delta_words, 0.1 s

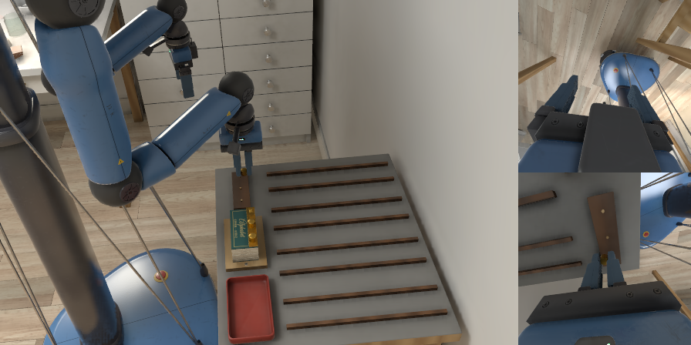R -80 836 962, 0 100 0, -100 0 -7, 14. L -249 789 1281, 0 100 0, 29 0 -96, 94. Base. Camera 880, -3 66 75, 100 5 0

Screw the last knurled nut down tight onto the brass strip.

R right 4 up 29 near 27 tipaway 0 close 2 L right 0 B500500500
